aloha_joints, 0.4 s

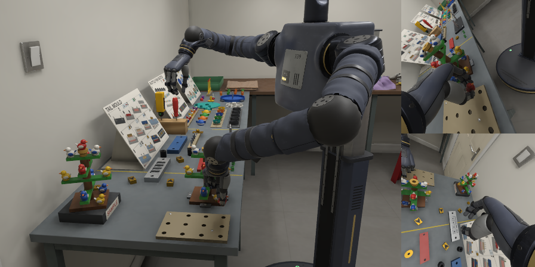R joints 42 88 -30 131 87 -65 16, 419 -300 1131, 0 0 -100, 88 47 0, 25, tips 15 27 125, 24 67 125, 6 67 125, -10 40 66, -22 39 59. L joints 73 44 -105 103 106 -44 -64, 401 98 872, 0 0 -100, 30 95 0, 15, tips 15 -31 124, 23 -61 125, 6 -61 126, -9 -41 57, -21 -41 51. Torso joints 771. Base. Camera 717 947 1374, -28 -91 -31, -95 30 -3
[1.273, 0.771, -1.835, 1.800, 1.859, -0.774, -1.117, 0.15, 0.015, -0.031, 0.124, 0.023, -0.061, 0.125, 0.006, -0.061, 0.126, -0.009, -0.041, 0.057, -0.021, -0.041, 0.051, 0.740, 1.530, -0.515, 2.284, 1.526, -1.140, 0.284, 0.26, 0.015, 0.027, 0.125, 0.024, 0.067, 0.125, 0.006, 0.067, 0.125, -0.010, 0.040, 0.066, -0.022, 0.039, 0.059, 0.771, 0.000, 0.000, 0.000]

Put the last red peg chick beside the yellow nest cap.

[1.415, 0.681, -1.762, 1.882, 1.886, -0.889, -0.947, 0.00, 0.015, -0.043, 0.121, 0.023, -0.056, 0.123, 0.006, -0.055, 0.123, -0.010, -0.043, 0.056, -0.021, -0.042, 0.051, 0.741, 1.530, -0.514, 2.283, 1.527, -1.141, 0.284, 0.26, 0.015, 0.027, 0.125, 0.024, 0.066, 0.125, 0.006, 0.067, 0.125, -0.010, 0.040, 0.066, -0.021, 0.039, 0.059, 0.771, 0.000, 0.000, 0.000]
